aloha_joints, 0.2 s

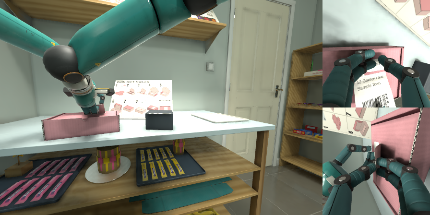R joints 139 12 -110 78 -137 60 108, 645 198 910, 87 21 -44, -41 -15 -90, 0, tips 0 -8 143, 12 8 145, -12 6 145. L joints 128 59 -109 58 -50 53 -60, 739 220 890, 35 -32 -88, 19 -90 40, 4, tips 0 12 145, 12 -11 146, -12 -7 145. Torso joints 363. Base. Head -8 6. Camera 183 -13 947, 99 -14 -10, -14 -99 0
[2.226, 1.028, -1.901, 1.017, -0.866, 0.917, -1.048, 0.03, 0.000, 0.012, 0.145, 0.012, -0.011, 0.146, -0.012, -0.007, 0.145, 2.419, 0.217, -1.912, 1.356, -2.396, 1.048, 1.887, 0.00, 0.000, -0.008, 0.143, 0.012, 0.008, 0.145, -0.012, 0.006, 0.145, 0.363, 0.000, 0.000, 0.000, -0.138, 0.106]

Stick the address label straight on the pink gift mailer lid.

[2.217, 1.025, -1.904, 1.020, -0.869, 0.905, -1.049, 0.10, 0.000, 0.013, 0.145, 0.012, -0.012, 0.147, -0.012, -0.023, 0.151, 2.421, 0.219, -1.910, 1.357, -2.394, 1.047, 1.884, 0.00, 0.000, -0.009, 0.143, 0.012, 0.008, 0.144, -0.012, 0.007, 0.145, 0.362, 0.000, 0.000, 0.000, -0.138, 0.106]
